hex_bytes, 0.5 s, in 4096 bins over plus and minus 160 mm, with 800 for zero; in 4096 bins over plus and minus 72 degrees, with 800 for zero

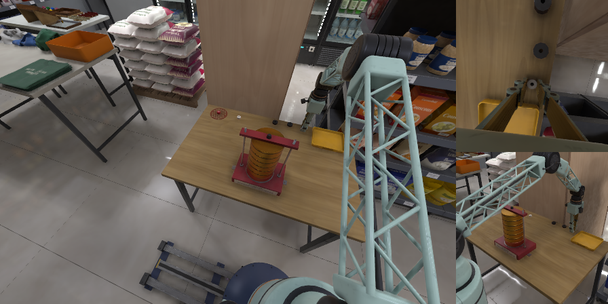R 528 827 868, 0 100 0, 34 0 94, 27. Base. Camera 854, 0 79 62, 100 0 0

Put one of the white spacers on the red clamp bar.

818794720800800800DD3800800800
